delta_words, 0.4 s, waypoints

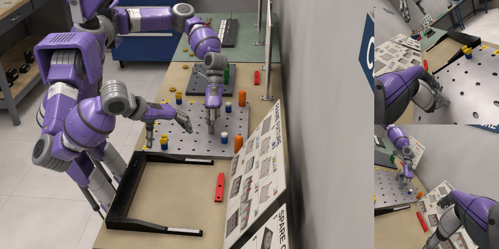R -94 680 977, 16 98 8, 88 -17 44, 96, tips 15 -12 123, 21 106 124, 4 106 125, -13 107 122. L 44 861 1326, 0 100 1, 11 -1 99, 15, tips 16 -31 124, 24 -61 125, 6 -62 125, -10 -43 56. Base. Camera 924, -3 55 83, 100 6 0

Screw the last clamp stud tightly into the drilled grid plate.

R down 1 near 1 tipaway 0t500500500i500500500m500500500r500500500 L right 1 near 1 cw 47 close 15t503469486i497514495m499515493r500500500 B500501500
